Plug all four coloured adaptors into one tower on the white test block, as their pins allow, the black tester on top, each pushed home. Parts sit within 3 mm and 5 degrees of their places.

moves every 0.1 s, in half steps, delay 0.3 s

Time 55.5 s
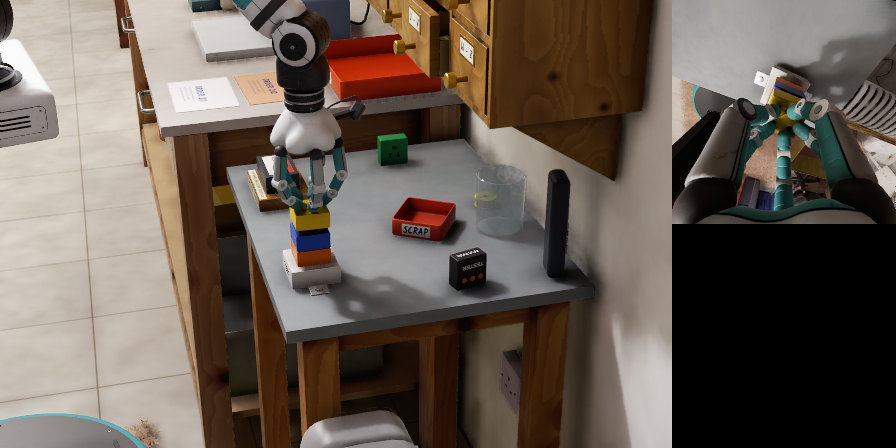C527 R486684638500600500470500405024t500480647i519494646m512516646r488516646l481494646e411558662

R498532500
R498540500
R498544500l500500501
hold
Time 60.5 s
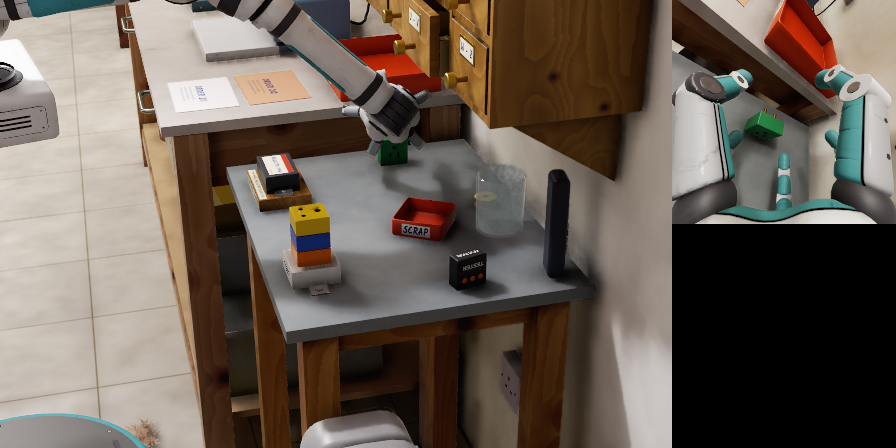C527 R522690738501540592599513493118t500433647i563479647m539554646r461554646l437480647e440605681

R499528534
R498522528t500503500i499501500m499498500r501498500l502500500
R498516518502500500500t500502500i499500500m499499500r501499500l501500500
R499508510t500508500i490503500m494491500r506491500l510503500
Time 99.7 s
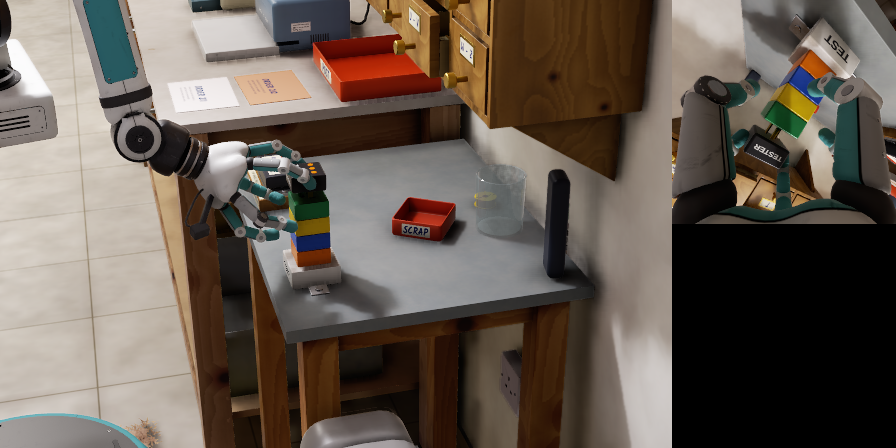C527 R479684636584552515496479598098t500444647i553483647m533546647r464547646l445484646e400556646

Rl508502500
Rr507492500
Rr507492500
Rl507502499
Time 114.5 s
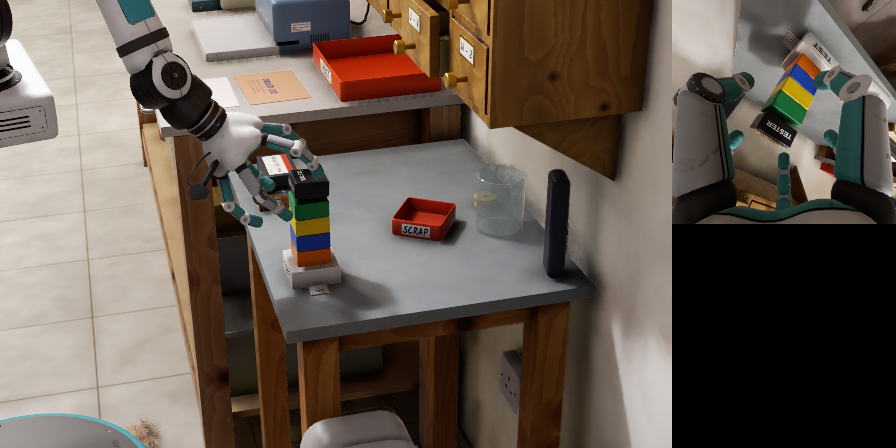C527 R478675635565575514494486599110t500437647i561480647m537551647r463551646l438480647e390545657

R503476496478458501500t500507500i489504500m493490500r507490500l511504500
R501478496477456503500t500508500i489504500m493490500r507490500l511504500
R501480494477458503500t500510500i489504500m493490500r507491500l511504500
R501480494477458505500t500511500i488504500m493490500r507491500l511504500
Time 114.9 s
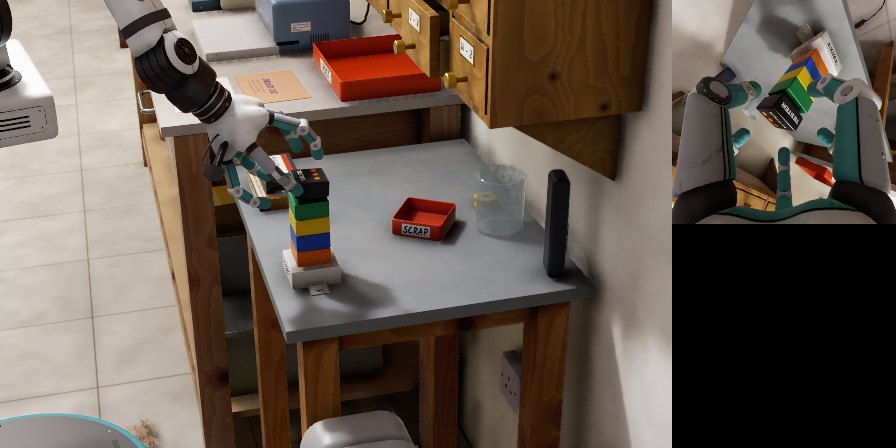C527 R479669635559578521467500594086t500448647i549484647m530541647r471540646l450484647e387544658

R501482496475456507500t500511500i488504500m493491500r507491500l512503500
R502484498475454507500t500511500i488503500m493490500r507491500l512503500
R506486501475454507500t500511500i488503500m493490500r507490500l512503500
R508490503475452509500t500512500i489503500m493490500r507490500l511504500
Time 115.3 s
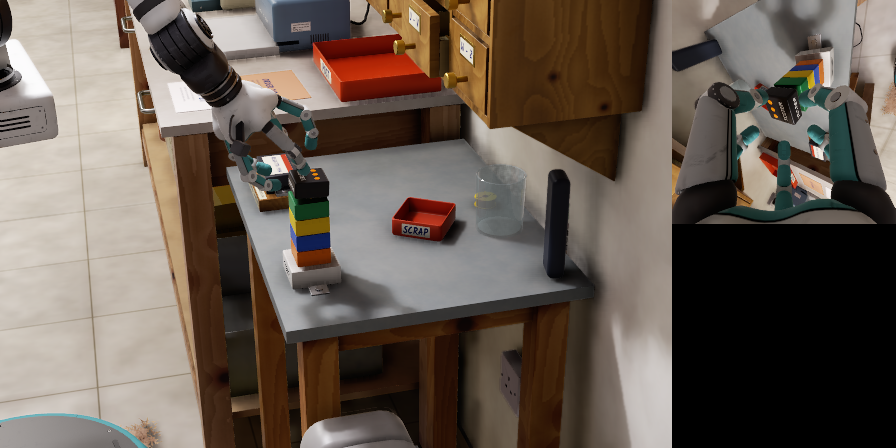C527 R479665634550583524441512580062t500459647i537488647m523531647r478531646l461488647e386543658

R509492507476452511500t500512500i494502500m496495500r503496500l511504500
R511494510476454513500t500505500i494502500m496495500r503496500l505502500
R513496510476454515500t500505500r502497500l505502500
R515500510476454515500t500505498i492503497m495493497r505493497l507502497
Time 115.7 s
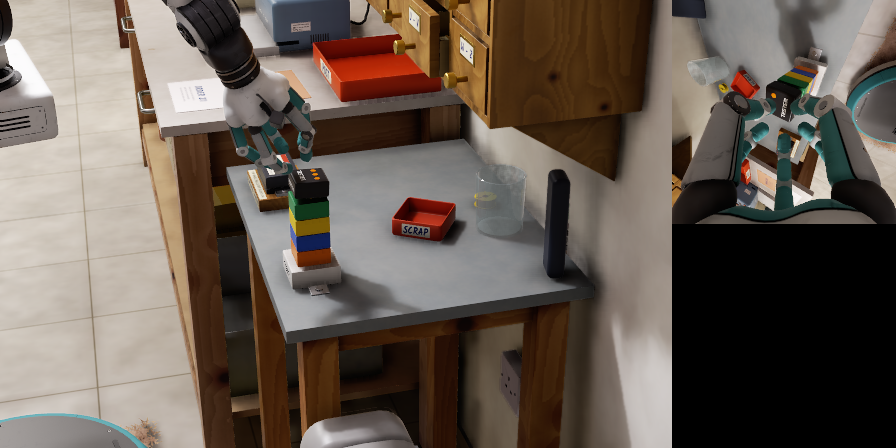C527 R480662634533591523414520546032t500475647i523492647m514519647r486519647l476492647e389544660

R517506510476454517500t500502500i498501500m499499500r501499500l502501500
R517512512475454519500t500501500
R515518512476458517500m501502501r498502501
R513524510480464515500i501500500
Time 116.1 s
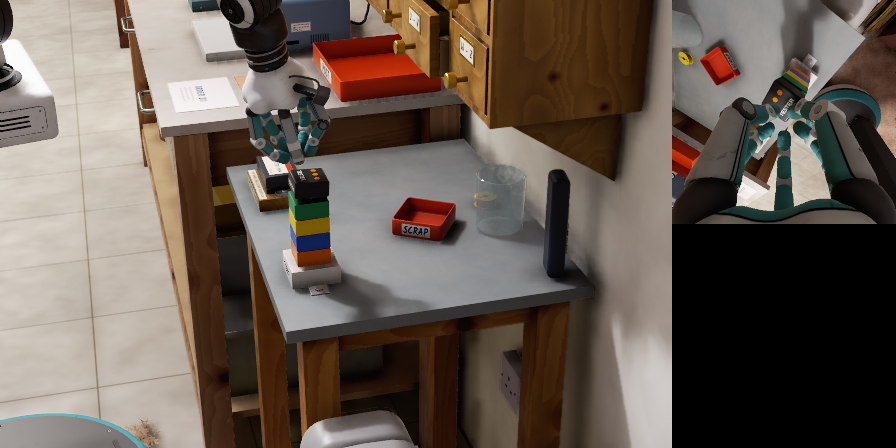C527 R483662636515598514401514509021t500480646i517494646m511514646r490515645l483494646e396547662

R507524505487474510500
R504522503493486505500
R500520502496494501500
R498522502
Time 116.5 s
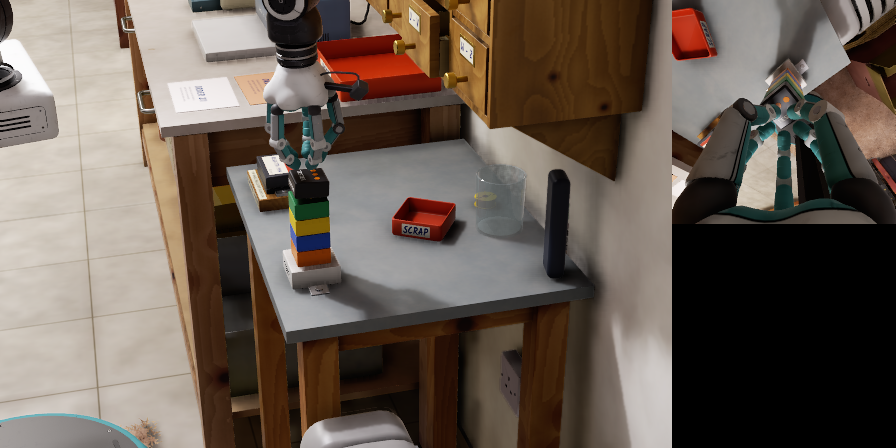C527 R486666638501600501402501481024t500480647i519494647m512516647r488517646l481494647e403551664

R498524502
R498522500
R498524500
R498526500m501500500
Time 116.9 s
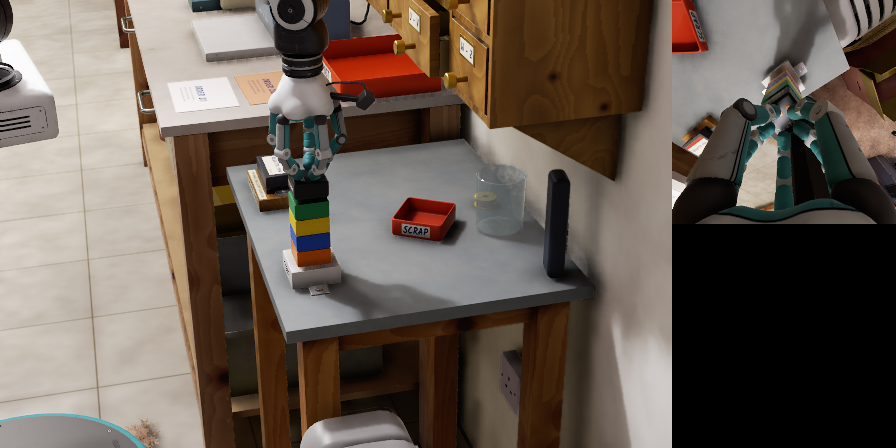C527 R486671638500600499402500478024t500480647i519494647m511516647r488517646l481494647e406553664

R496534499l500498500
R498542500t500499500
R498544500
R498546500l500498501
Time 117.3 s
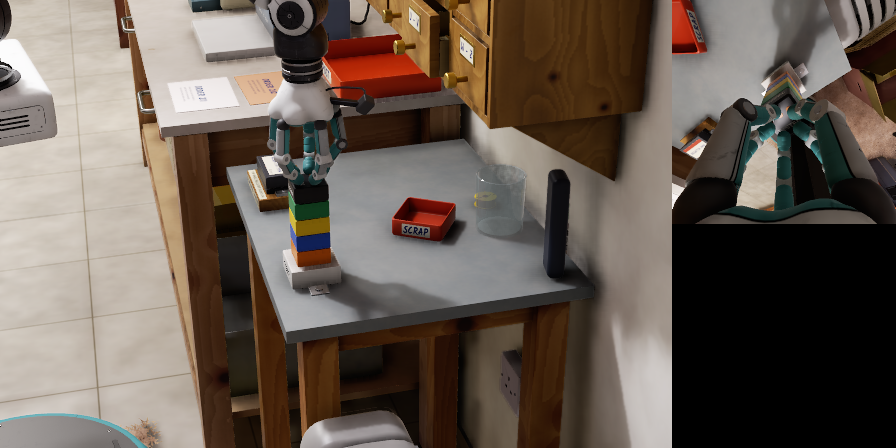C527 R487672638501600499402501478024t500480646i519494646m511517646r488517646l481495646e406553663

Rt500502500i497501499m499498500r501499500l502499500
Rt500505498i492502496m496494497r504495497l507501497
Rt500508496i488504494m493490494r507491495l512503494
Rt500508496i489503494m494490494r507491495
R488538498t500507498i491503495m495491495r505492496l509502495
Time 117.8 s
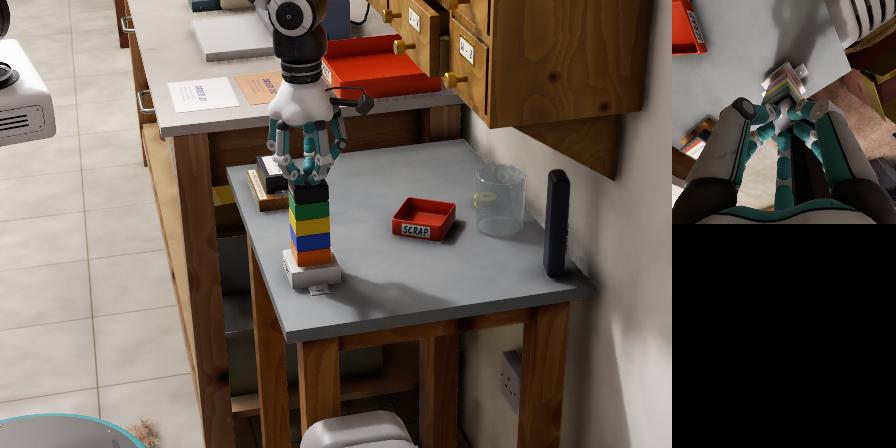C527 R487672638501600499402501478024t500480646i519494646m511517646r488517645l481495645e407554663

R484528498t500505499i493502496m496493496r504493496l507502496
R484516498t500505499i493503496l507502496
R484496498i494502497l505502497
R484476498t500503500i496502498m498496498r503496498l504502498
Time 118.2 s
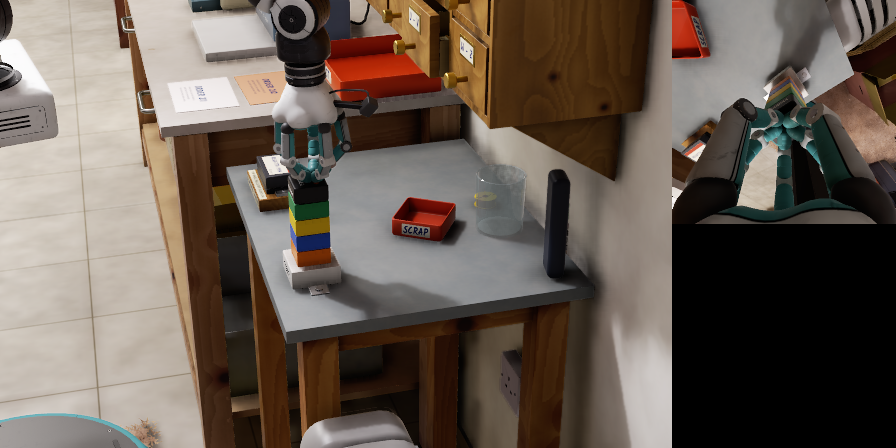C527 R488673638503600499402503478007t500487641i509497641m506509641r494509641l491497641e407554663

R486460500t500493502i505499501m503504501r497504501l494499501
R481456504t500478504i524493505m514519505r486519505l476493505
R477460507t500467504i532490505m521528505r479529505l467489505
R473464508t500471503i532490504m520527504r481526504l468490504
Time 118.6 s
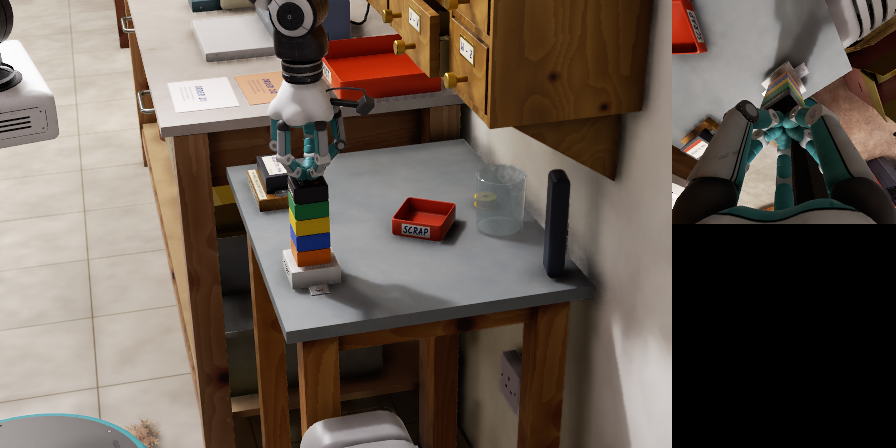C527 R486670638501600500402501478007t500488642i509497642m506509641r493509641l491497641e404551664

R468466510
R468466510t500493500
R471468508
R475472507l499499500
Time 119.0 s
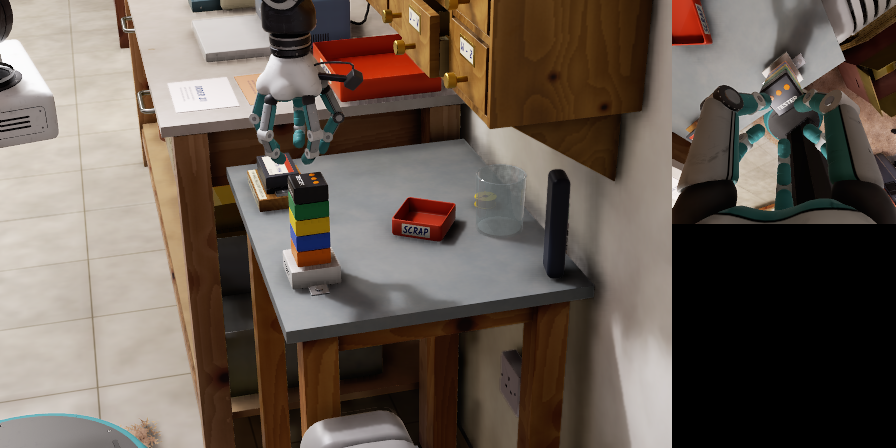C527 R481661640500600499402500478072t500455647i540487647m525535647r474535647l459487646e396546667

R481480506
R490490503
R494496501
hold
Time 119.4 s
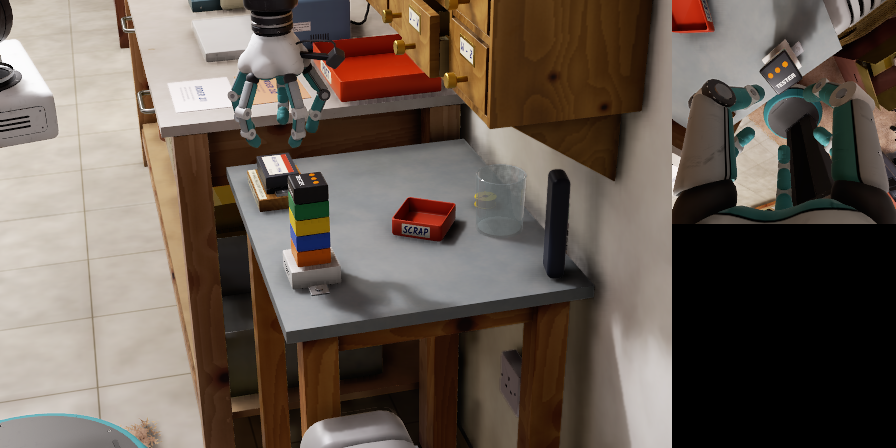C527 R475654641501600499402500478082t500451647i546485647m529540647r471539647l454485646e390542669

R498502500
hold
hold
hold
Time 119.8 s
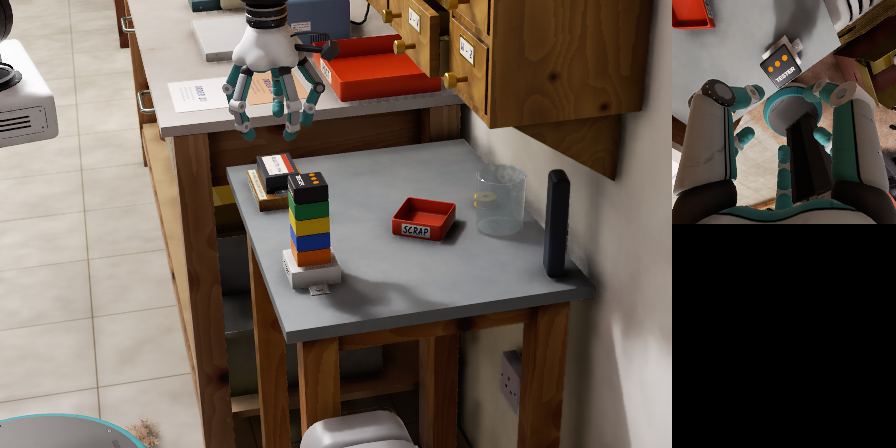C527 R474653642500600499402500478082t500451647i546485647m529540647r471539647l454485646e389542669

hold
hold
hold
hold
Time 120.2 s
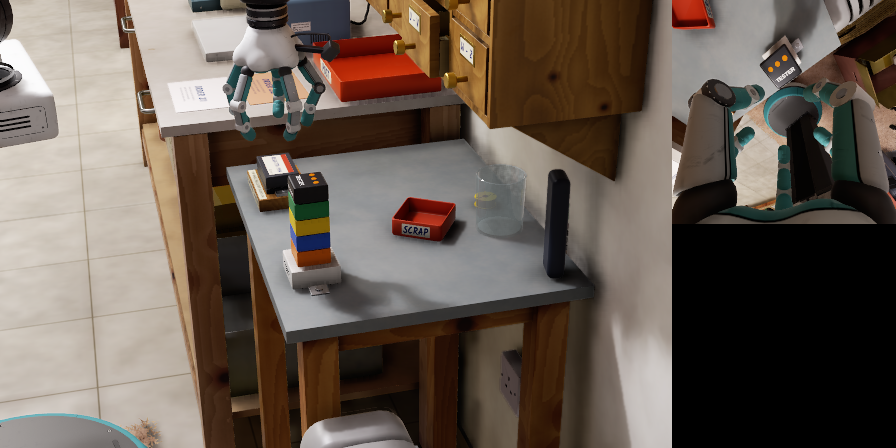C527 R475653642500600499402500478082t500451647i546485647m529540647r471539647l454485646e389542669

hold
hold
hold
hold
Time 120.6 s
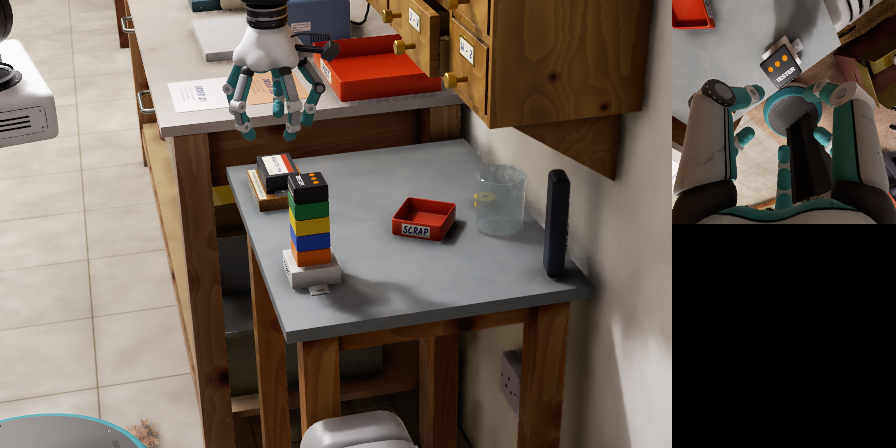C527 R475653642500600499402500478082t500451647i546485647m529540647r471539647l454485646e389542669

done
